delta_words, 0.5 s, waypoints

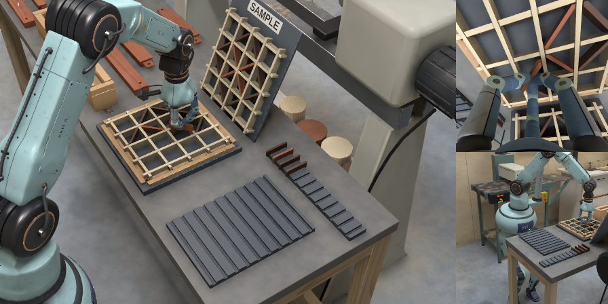R -130 1024 1126, 1 100 -1, 21 0 98, 1, tips 0 -11 146, 5 4 145, -5 5 145. Base. Camera 1092, 0 71 70, 100 1 0

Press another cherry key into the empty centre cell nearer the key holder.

R down 6 away 1 tipaway 0 open 27t500525484i472482474m527482474 B500500500
